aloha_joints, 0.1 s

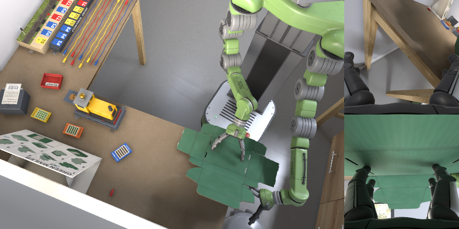R joints -40 -23 51 86 0 -81 -39, 530 61 853, 76 16 -63, -20 98 0, 126, tips 18 -75 146, 18 74 146, -18 74 147, -18 -74 147. L joints 25 22 31 32 90 -90 59, 690 238 798, 55 -70 -46, -53 -72 45, 126, tips 18 99 129, 18 -100 130, -18 -101 130, -18 101 130. Torso joints 621. Base. Camera 1020 27 2281, -33 -19 -92, -55 84 2
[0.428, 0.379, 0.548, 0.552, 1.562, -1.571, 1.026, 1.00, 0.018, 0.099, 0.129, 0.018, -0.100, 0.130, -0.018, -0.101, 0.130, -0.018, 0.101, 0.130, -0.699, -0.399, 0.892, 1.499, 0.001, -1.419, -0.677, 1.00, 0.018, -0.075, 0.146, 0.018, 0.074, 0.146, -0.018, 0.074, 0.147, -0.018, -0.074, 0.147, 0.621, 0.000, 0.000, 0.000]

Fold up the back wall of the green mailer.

[0.414, 0.295, 0.631, 0.655, 1.539, -1.571, 0.982, 1.00, 0.019, 0.105, 0.123, 0.018, -0.102, 0.129, -0.018, -0.102, 0.128, -0.018, 0.102, 0.129, -0.696, -0.397, 0.875, 1.486, -0.002, -1.396, -0.684, 0.94, 0.021, -0.069, 0.148, 0.018, 0.074, 0.147, -0.018, 0.074, 0.147, -0.018, -0.074, 0.147, 0.620, 0.000, 0.000, 0.000]
